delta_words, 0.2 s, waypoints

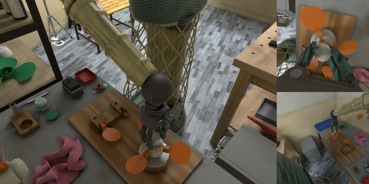R 44 621 408, 0 100 0, -79 0 -62, 50. Base. Camera 775, -1 70 71, 100 1 0

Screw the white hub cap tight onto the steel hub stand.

R right 7 down 8 near 8 tipnear 1 close 10
